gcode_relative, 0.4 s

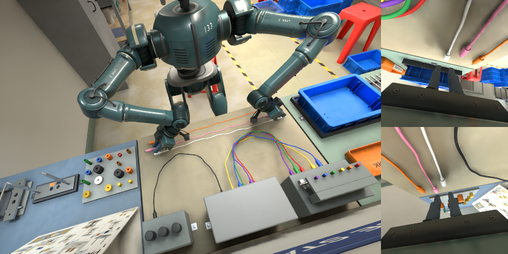R 370 -288 856, 1 -69 -72, 100 3 0, 19. L 377 316 854, 1 70 -71, -100 0 -1, 19. Base. Camera 781 -130 1538, -57 3 -82, 25 96 -14

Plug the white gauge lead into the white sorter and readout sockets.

T1 G91 G1 X3.6 Y-0.4 Z-25.2 A0.3 B0.2 C-3.0 S19.5
T2 G91 G1 X-0.5 Y2.5 Z-23.2 A-0.5 B0.0 C1.5 S19.1
